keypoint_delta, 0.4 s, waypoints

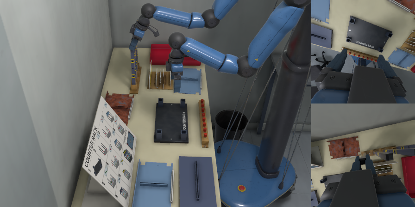R -129 952 1661, -40 91 2, 5 0 100, 18. L 89 966 1344, 0 100 0, -10 0 100, 94. Base. Camera 1246, 0 63 78, 100 0 0

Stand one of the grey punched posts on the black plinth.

R502456497501500517499500482 L533500449496499463477501542 B500500500
